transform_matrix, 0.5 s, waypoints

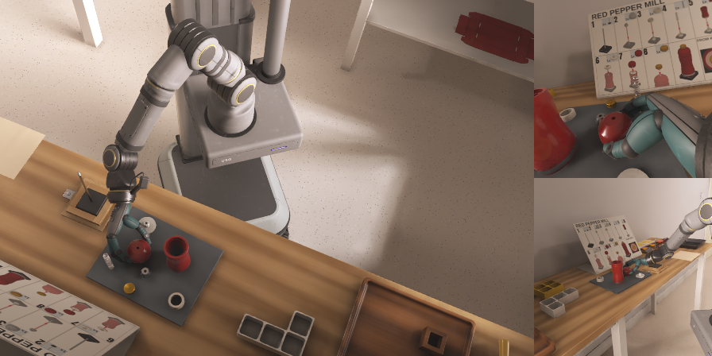R 428 -328 25, 71 41 -57, 50 -87 0, 46, tips 13 9 104, 20 67 105, 6 68 105. Base. Camera 918 -269 1265, -42 21 -88, 29 95 8
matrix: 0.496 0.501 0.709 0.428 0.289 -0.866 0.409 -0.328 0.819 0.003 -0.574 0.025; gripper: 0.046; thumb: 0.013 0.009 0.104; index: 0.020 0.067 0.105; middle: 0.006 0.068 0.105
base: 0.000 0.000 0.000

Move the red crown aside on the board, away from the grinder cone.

matrix: 0.477 0.552 0.684 0.417 0.320 -0.834 0.451 -0.305 0.819 0.004 -0.574 0.065; gripper: 0.031; thumb: 0.014 0.023 0.103; index: 0.020 0.060 0.104; middle: 0.005 0.060 0.103
